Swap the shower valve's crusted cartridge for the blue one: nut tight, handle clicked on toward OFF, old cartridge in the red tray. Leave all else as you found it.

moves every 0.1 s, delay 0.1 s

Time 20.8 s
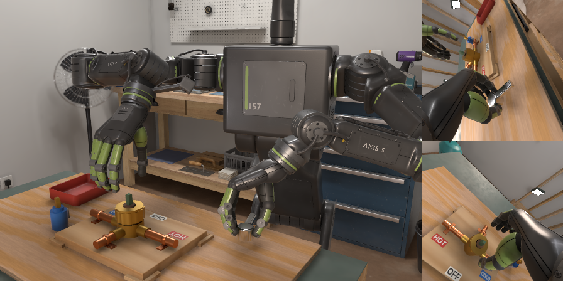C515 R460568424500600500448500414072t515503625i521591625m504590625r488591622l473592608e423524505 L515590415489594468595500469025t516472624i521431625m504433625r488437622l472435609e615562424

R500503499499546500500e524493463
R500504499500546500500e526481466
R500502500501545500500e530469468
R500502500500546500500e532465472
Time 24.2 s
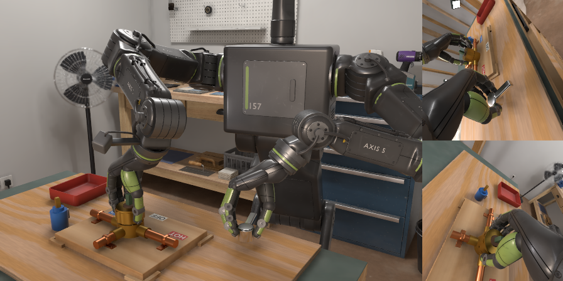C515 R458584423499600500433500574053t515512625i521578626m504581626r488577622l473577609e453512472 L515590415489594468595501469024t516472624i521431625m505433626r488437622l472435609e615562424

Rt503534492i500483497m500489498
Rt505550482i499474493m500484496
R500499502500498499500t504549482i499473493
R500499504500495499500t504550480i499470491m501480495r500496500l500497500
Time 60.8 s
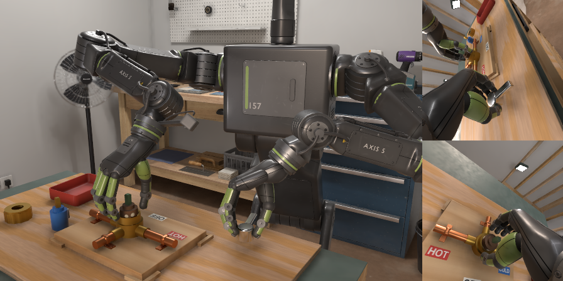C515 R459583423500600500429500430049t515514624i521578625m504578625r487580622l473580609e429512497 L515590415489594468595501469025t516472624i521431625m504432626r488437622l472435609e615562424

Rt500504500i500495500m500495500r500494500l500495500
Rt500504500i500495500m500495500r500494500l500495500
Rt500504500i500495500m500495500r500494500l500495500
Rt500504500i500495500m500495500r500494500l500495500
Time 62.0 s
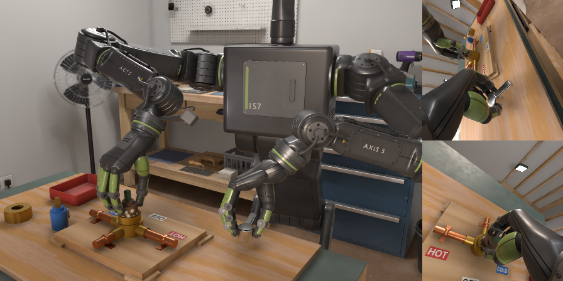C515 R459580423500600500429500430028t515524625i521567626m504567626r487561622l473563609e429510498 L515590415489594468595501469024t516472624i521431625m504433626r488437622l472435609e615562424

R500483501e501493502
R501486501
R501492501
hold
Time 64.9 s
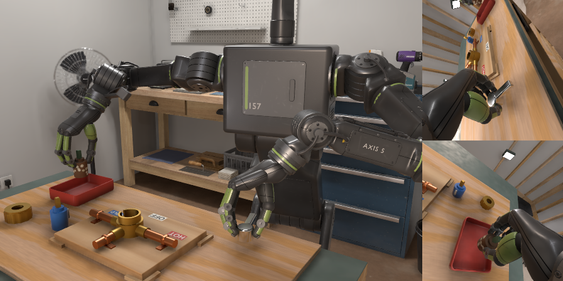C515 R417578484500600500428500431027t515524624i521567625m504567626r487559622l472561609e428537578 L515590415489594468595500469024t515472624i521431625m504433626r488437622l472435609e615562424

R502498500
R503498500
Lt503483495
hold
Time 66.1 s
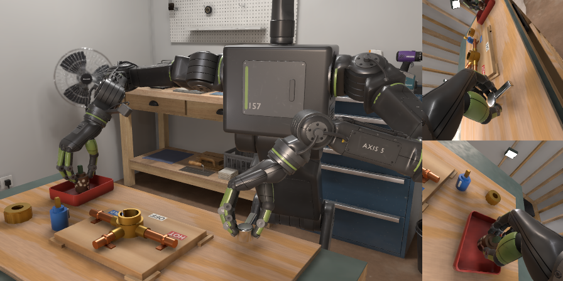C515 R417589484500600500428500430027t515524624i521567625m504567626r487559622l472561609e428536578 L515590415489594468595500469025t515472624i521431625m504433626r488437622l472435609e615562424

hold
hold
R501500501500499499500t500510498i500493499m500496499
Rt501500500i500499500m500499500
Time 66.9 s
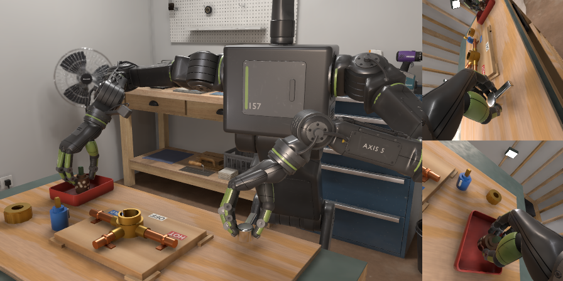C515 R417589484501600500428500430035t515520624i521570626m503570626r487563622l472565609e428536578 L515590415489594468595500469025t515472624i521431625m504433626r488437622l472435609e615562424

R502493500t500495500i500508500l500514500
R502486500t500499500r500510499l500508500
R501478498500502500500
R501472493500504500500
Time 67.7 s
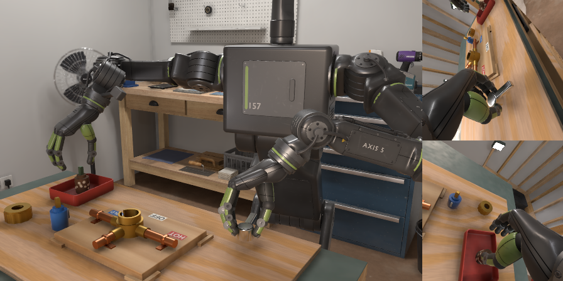C515 R417575470501600500413501451051t515514624i521580626m503580626r487580621l473582609e419524557 L515590415489594468595500469024t516472624i521432625m504433625r488437622l472435609e615562424

R504492446500530500500e494462413
R505493447500529501500e505468415
R505497450500526501500
R505503457499520500500
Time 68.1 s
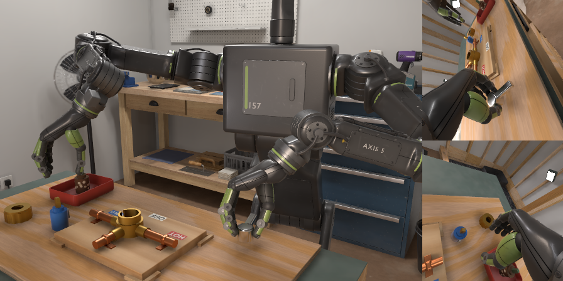C515 R418574447500600500400500493051t515514624i521580626m503580626r487580621l473582609e419511521 L515590415489594468595500469024t516472624i521432625m504433625r488437622l472435609e615562424

R504506468499513500500
R502508480500506500500
R501505491
R501501498499500501500
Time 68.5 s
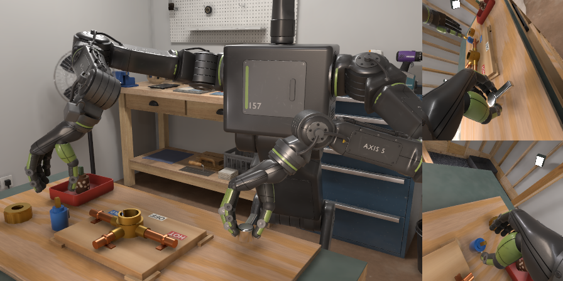C515 R419577437501600501400501505051t515514624i521580626m503580626r487580621l473582609e423512508 L515590415489594468595500469024t516472624i521432625m504433625r488437622l472435609e615562424

R501498501
hold
R501498501500500500500
hold
R500503501500499500500
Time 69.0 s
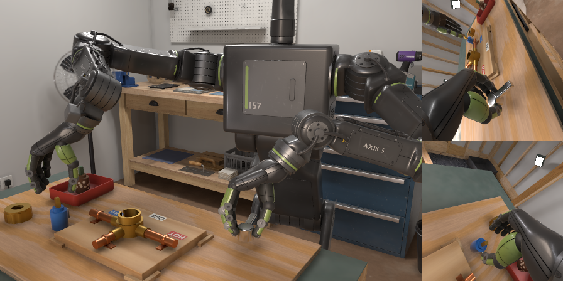C515 R419577437500600500400500506051t515514624i521580626m503580626r487580621l473582609e423512508 L515590415489594468595500469024t516472624i521432625m504433625r488437622l472435609e615562424

R500510501500498500500
R499518501500497500500
R499525502500497500500e500508497
R500524502500497500500
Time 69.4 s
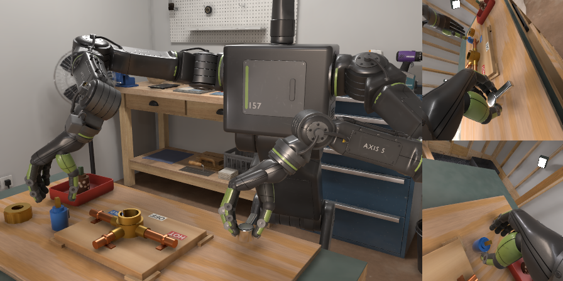C515 R419585437500600500400500502051t515514624i521580626m503580626r487580621l473582609e423515508 L515590415489594468595500469024t516472624i521432625m504433625r488437622l472435609e615562424

R501517501
R501509501
hold
hold
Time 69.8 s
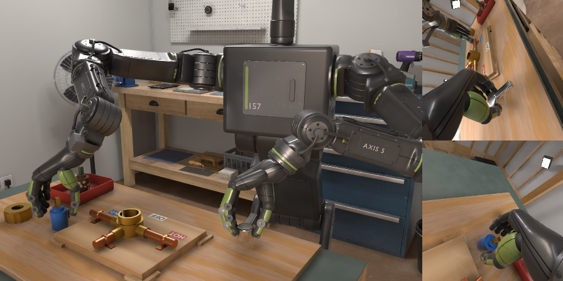C515 R419590437500600500400500500051t515514624i521580626m503580626r487580621l473582609e423517507 L515590415489594468595501469024t516472624i521432625m504433625r488437622l472435609e615562424

hold
Rt500507500i500495500m501494500r500495500l500496500
hold
Rt500506500i500494500m500494500r500495500l500496500
Rt500505500i500494500m500494500r500495500l500496500
Rt500504500i500494500m500494500
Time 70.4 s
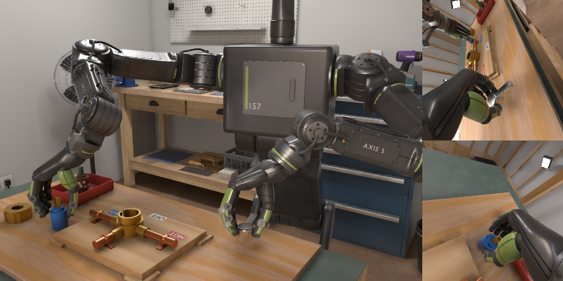C515 R419590437500600500400500500039t515520624i521575626m504574626r487575621l473578609e423517507 L515590415489594468595500469024t516472624i521432625m504433625r488437622l472435609e615562424

Rt500504500i500494500m500494500r500496500l500496500
Rt500504500i500493500m500494500r500496500l500496500
Rt500501500i500498500m500499500r500494500l500494500 Lt503483495i498514496
Rt501509498i500496499m500498499r500492500l500491500
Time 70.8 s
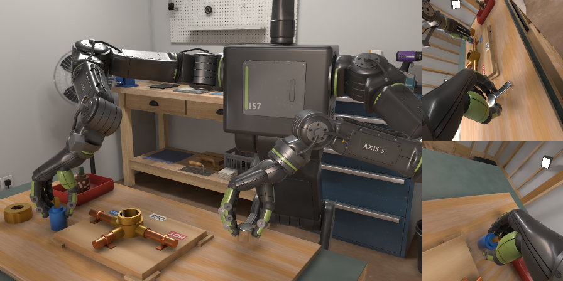C515 R419590437500600500400500500030t515522625i521568626m504568626r487570621l473573609e423517507 L515590415489594468595500469024t516472624i521432625m504433625r488437622l472435609e615562424

Rt501517495i500493497m500497498
Rt502522494i500489497m500495498
Rt501519495m500494498
R501495500t501515496r500499500l500499500
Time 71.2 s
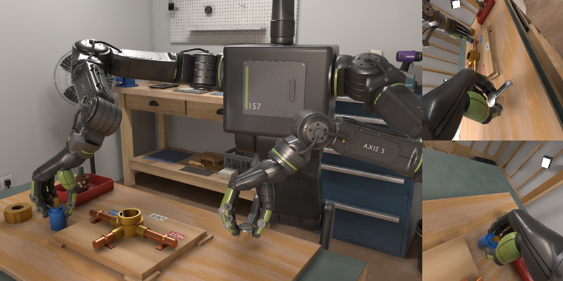C515 R419590437500600500400500500028t515525624i521568626m504568626r487563621l473564609e423517507 L515590415489594468595500469025t517472624i520431625m504434625r488437622l472435609e615562424

R501488500t501512497i499490497
R503480500500498500500
R507473499500493500500t501513497i499491498
R514473497500484500500t501515496i499491498 Lt500483495i500513496m500504499
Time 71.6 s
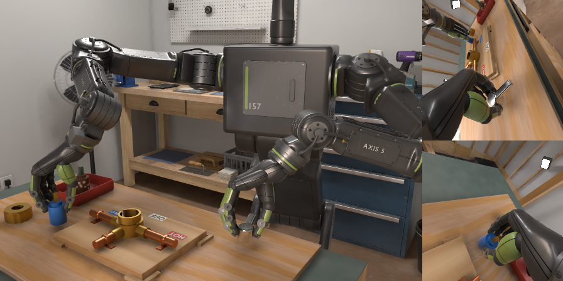C515 R419584437500600500400500497028t515524624i521567625m504568625r487562621l472563609e422514509 L515590415489594468595500469025t517472624i520431625m504434625r488437622l472435609e615562424

R522477494500473500500t501517496i499490498e498489511
R528484492500465500500t502519495i499489497m501494498e497490514
R531488491500461500500t502520495i499488497
R533490490500459500500m501493498
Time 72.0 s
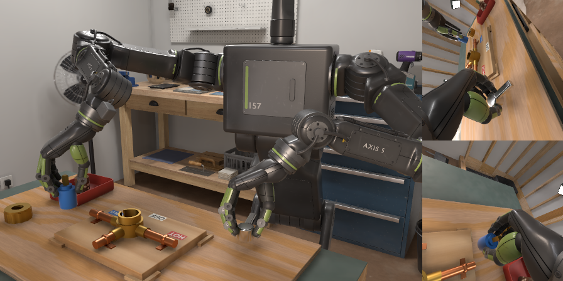C515 R429576434500600501411501455028t515525624i521568626m504568626r487562621l472563609e421511515 L515590415489594468595501469024t516472624i521432625m504433625r488437622l472435609e615562424

R533490490499459500500t501519495
R533492491499459500500e497499511
R533493491500459500500
R533495491500459500500
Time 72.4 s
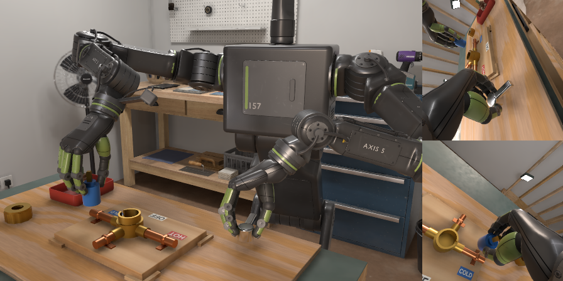C515 R442573429500600500448500415028t515525624i521568626m504568626r487562621l472563609e420511519 L515590415489594468595500469024t516472624i521432625m504433625r488437622l472435609e615562424

R532496491500459499500
R528498491500463499500
R523501492499472499500
R516504495500481500500e502502491
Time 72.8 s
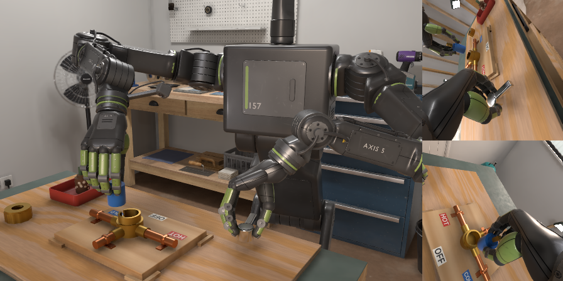C515 R455572425500600501506501400028t515525624i521568626m504568626r487562621l472563609e420512517 L515590415489594468595500469024t516472624i521432625m504433625r488437622l472435609e615562424

R508504498500490500500e502501493
R504503500e501502496
Re500501499
hold
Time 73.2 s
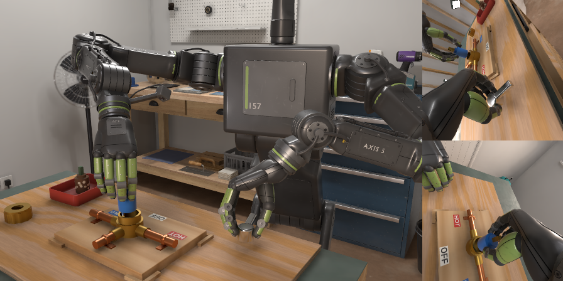C515 R459574423500600500524500403028t515525624i521568626m504568626r487562621l472563609e421513515 L515590415489594468595501469024t516472624i521432625m504433625r488437622l472435609e615562424

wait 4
R500499501
hold
hold
R501499501
hold
hold
R502500502
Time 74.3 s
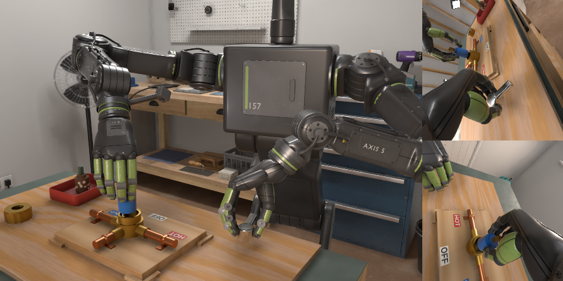C515 R459574423500600500524500403028t515525624i521568626m504568626r487562621l472563609e421513515 L515590415489594468595500469024t516472624i521432625m504433625r488437622l472435609e615562424

R503501503499501500500
R502503503
R502505502499501500500
R501507501
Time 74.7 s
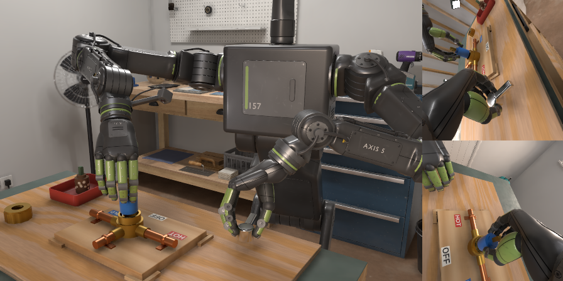C515 R460575424500600500523499403028t515525624i521568626m504568626r487562621l472563609e420514515 L515590415489594468595501469024t516472624i521432625m504433625r488437622l472435609e615562424

R501508501
R501510501
R501512501
R501509501
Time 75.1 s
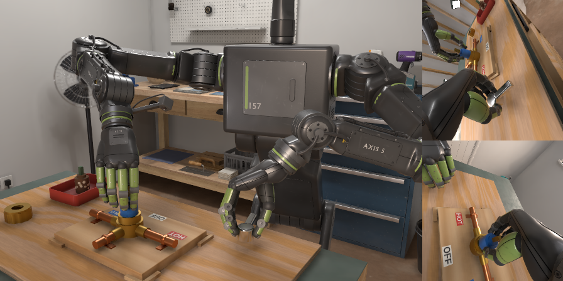C515 R460580424500600499522499403028t515525624i521568626m504568626r487562621l472563609e420516515 L515590415489594468595501469024t516472624i521432625m504433625r488437622l472435609e615562424

R501505501
R501502501
hold
hold
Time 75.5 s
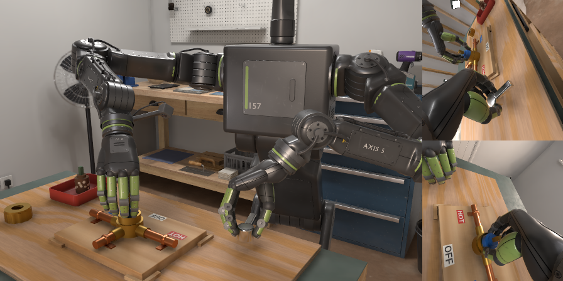C515 R460582424500600499522499403028t515525624i521568626m504568626r487562621l472563609e420517515 L515590415489594468595501469024t516472624i521432625m504433625r488437622l472435609e615562424

Rt501514497i500490498m500494498
R501500501500499500500t500505499i500497499m500498499
Rt500499500i500501500m500501500r500501500l500501500 Lt500483495
R501500501500501500500t500497500i500504500m500504500r500504500l500504500
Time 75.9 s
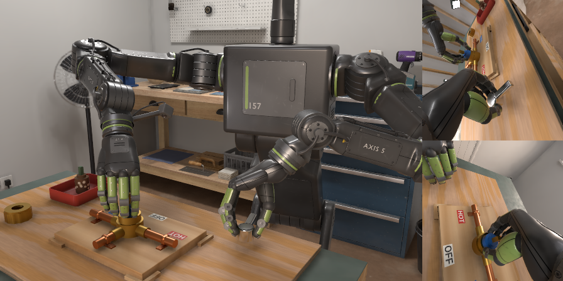C515 R460583424500600499523499403030t515524624i521568626m504568625r487562621l472563609e420517515 L515590415489594468595501469024t515472624i521432625m504433625r488437622l472435609e615562424

Rt500496500i500505500m500506501r500506500l500506500
R501498500t500484499i500517499m500517500r500519500l500519500
R501491500501499500500t500483499i500518499m500521500r500518501l499521500
R499483500501498500500t500487500i500513499m500519499r501516501l500516500
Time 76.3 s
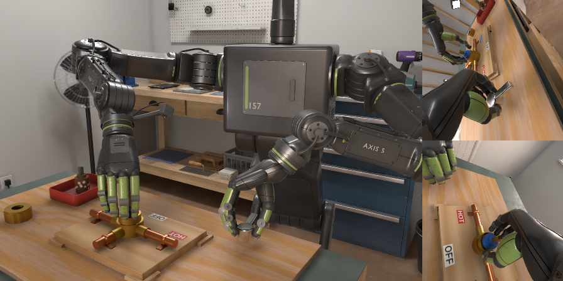C515 R460581424500600499523499403058t515510624i521584625m504583625r487578622l472582610e420516515 L515590415489594468595500469024t514472624i521432625m504433626r488437622l472435609e615562424

R493476503500496501500i500505500m500506500r500510500l501506499
R485474507500493501500l501503499
R473482511500489500500m500497500e496499517
R462492515501486500500
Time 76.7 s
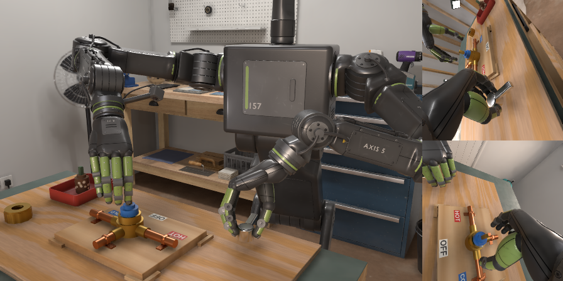C515 R453572427500600500533500406069t515505624i521589625m504589625r487588622l473587610e419515520 L515590415489594468595501469024t514472624i521432625m504433626r488437622l472435609e615562424

R455498518501484500500m500499500
R453502519500483500500
R453504519500483501500
R453503519500483501500
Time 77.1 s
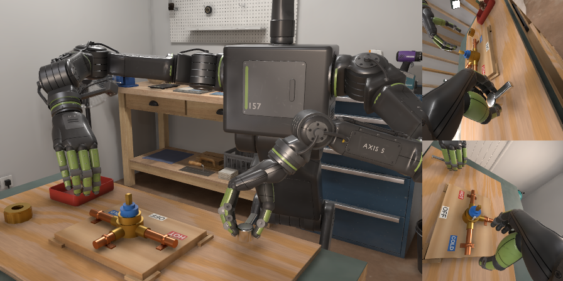C515 R435573434500600500552500415069t515505624i521589625m504588625r487588622l473588610e417519527 L515590415489594468595500469024t514472624i521432625m504433626r488437622l472435609e615562424

R453503519500483501500e500505499
R453504518500483501500 Lt502483495
R455506518500485501500
R457511518500488500500
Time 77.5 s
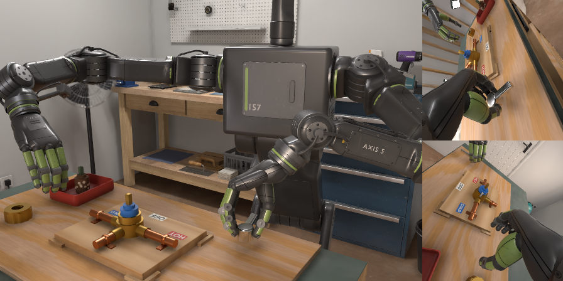C515 R413575442500600500572500431069t515505624i521589625m504588625r487588622l473588610e417523528 L515590415489594468595500469024t514472624i521432625m504433626r488437622l472435609e615563424

R460518516500493500500
R465521514501497501500
R475517511
R485511507e502503490
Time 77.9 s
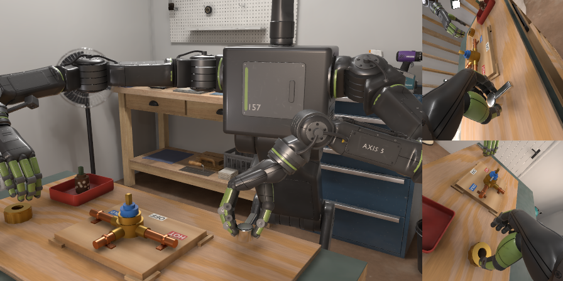C515 R395584449501600500578500438069t515505624i521589625m504588625r487588622l473588610e418529521 L515590415489594468595500469024t515472624i521432625m504433626r488437622l472435609e615562424

R494505504
hold
hold
hold
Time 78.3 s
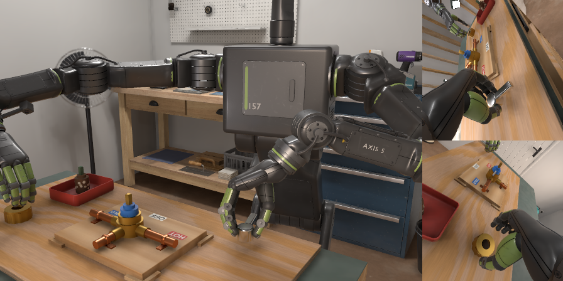C515 R393586450500600500578500437069t515505624i521589625m504588625r487588622l473588610e418529520 L515590415489594468595500469024t515472624i521432625m504433626r488437622l472435609e615562424

hold
Lt503483495i500513497m500505498
hold
R502497500
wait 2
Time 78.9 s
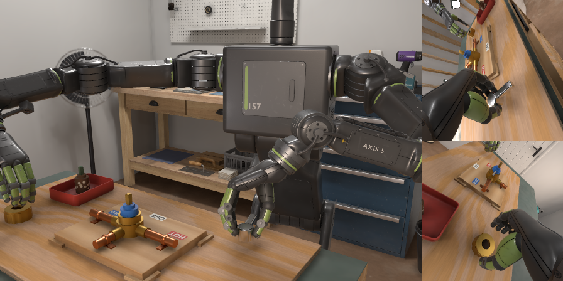C515 R393585450500600500578500437069t515505624i521589625m504588625r487588622l473588610e418528520 L515590415489594468595500469024t516472624i521432625m504433625r488437622l472435609e615562424

hold
R501506500499500500500
R500513500
R500518500
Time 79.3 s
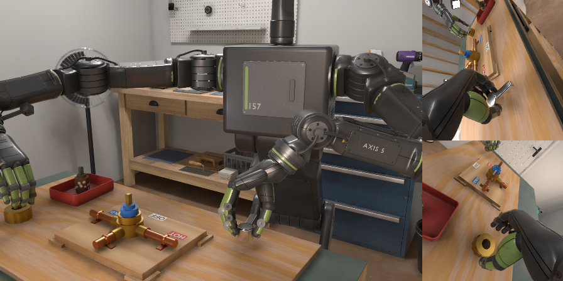C515 R393588450500600500578500437069t515505624i521589625m504588625r487588622l473588610e418529520 L515590415489594468595500469024t516472624i521432625m504433625r488437622l472435609e615562424

R501520499
R501516500
R501508501
R502502501
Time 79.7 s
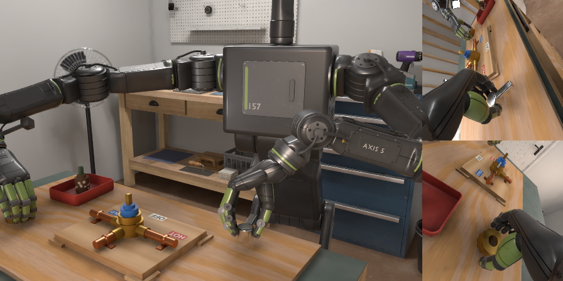C515 R393596449500600500578500437069t515505624i521589625m504588625r487588622l473588610e419533517 L515590415489594468595500469024t516472624i521432625m504433625r488437622l472435609e615562424

hold
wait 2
Rt500505500i500495500m500495500r500495500l500498500
Rl500498500
Rt500505500i500495500m500495500r500495500l499499499
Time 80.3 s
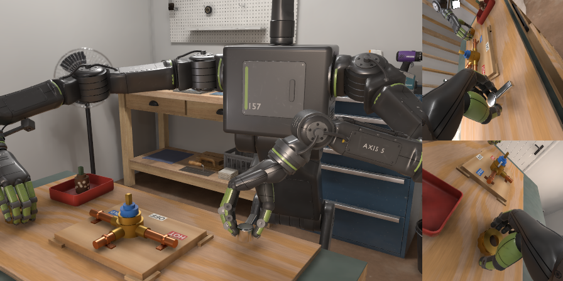C515 R393596449500600500578500437064t515507624i521586625m504586625r487586622l473585610e419534517 L515590415489594468595500469024t516472624i521432625m504433625r488437622l472435609e615562424

Rt500505500i500495500m500495500r500495500l499502499
Rt500505500i500495500m500495500r500495500l499503498
Rt500504500i500495500m500495500r500495500l499506498
Rt500499500i500495500m500499500r500495500l499508498
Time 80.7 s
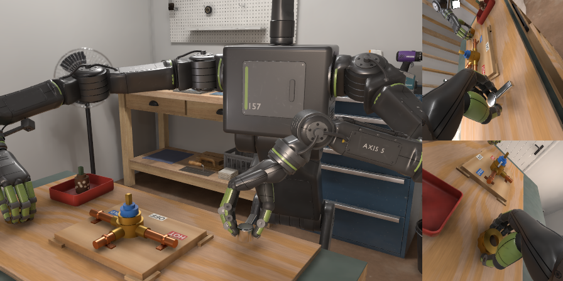C515 R393596449500600500578500437054t515512624i521581625m504581625r487580622l473582611e419534517 L515590415489594468595500469024t516472624i521432625m504433625r488437622l472435609e615562424

Rt500505500i500498500m500499500
Rt501517498i500493499m500496499l499505499
Rt502529495i500488498m500493498l500501500
R501495501t502529494i499486498m500492498r500499500l500499500
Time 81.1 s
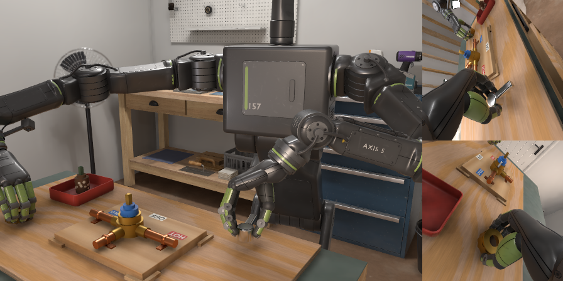C515 R393596449500600500578500437050t515514624i521579625m504580625r487576622l472590609e419534517 L515590415489594468595500469024t516472624i521432625m504433625r488437622l472435609e615562424

R501488501t502529493i499483497m500489498r500497500
R505478499500498500500
R511469497500495500500i499482497
R520463494500490500500e500483497
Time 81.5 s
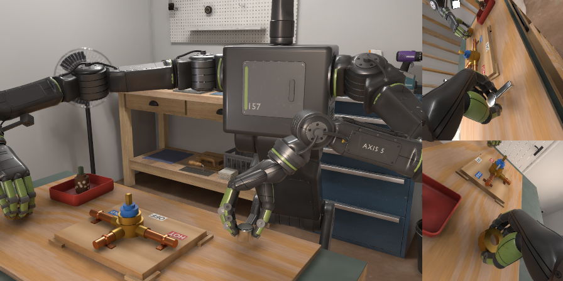C515 R393592449500600500579500438049t515516624i521580625m503580625r487573622l473586610e418532518 L515590415489594468595500469024t516472624i521432625m504433625r488437622l472435609e615562424

R529462491500484500500e503482491
R538468488500479500500e505486487
R544477485500476500500e507489481
R548484483500474500500
